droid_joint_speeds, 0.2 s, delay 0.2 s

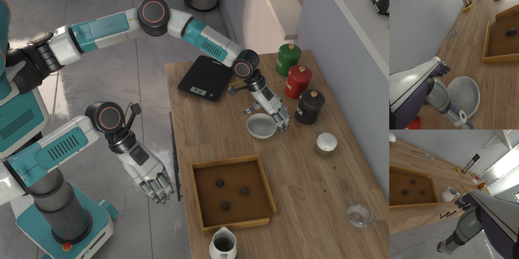R joints 111 13 -92 93 -110 85 -99, 554 75 204, 0 0 -100, 100 0 0, 93, tips 15 -10 122, 21 103 119, 4 105 123, -13 105 119, -28 101 98. L joints -64 124 39 57 129 -35 -16, 641 532 58, 0 0 -100, -100 0 0, 93, tips 15 24 115, 21 -117 110, 4 -120 113, -13 -120 110, -29 -114 88. Torso joints 395. Camera 928 -247 1027, -37 50 -79, 80 60 0

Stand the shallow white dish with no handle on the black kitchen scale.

[0.00, 0.00, 0.00, 0.00, 0.00, 0.00, 0.00, 0.00, 0.000, 0.000, 0.000, 0.000, 0.000, 0.000, 0.000, 0.000, 0.000, 0.000, 0.000, 0.000, 0.000, 0.000, 0.000, 0.03, 0.11, -0.30, -0.04, 0.43, 0.13, -0.23, 0.00, 0.000, 0.017, -0.012, 0.002, -0.010, -0.006, 0.000, 0.000, 0.000, 0.000, 0.000, 0.000, 0.000, 0.000, 0.000, 0.002]
